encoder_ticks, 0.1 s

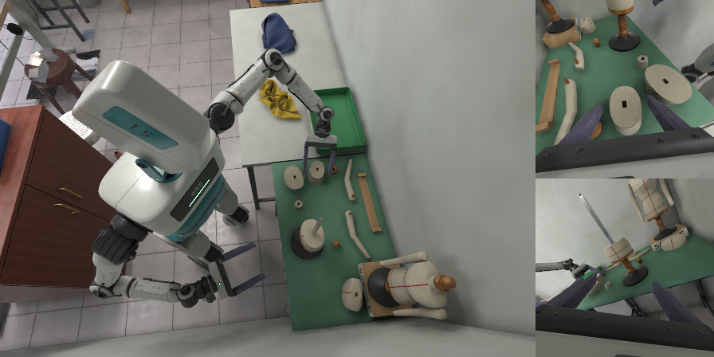R joints -22 31 -9 127 -93 38 -22, 375 -63 919, 52 84 -18, 57 -50 -65, 128. L joints 55 90 -89 88 -32 51 -103, 392 415 839, 30 -64 -71, -90 -43 0, 102. Torso joints 380. Base. Camera 487 -127 1950, -22 33 -92, 85 52 -2
1793,2396,1946,3496,985,2478,1799,128,2670,3070,1031,3051,1686,2625,879,102,380,0,0,2048

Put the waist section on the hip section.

1793,2396,1947,3496,985,2478,1799,128,2670,3070,1031,3052,1686,2625,879,62,380,0,0,2048
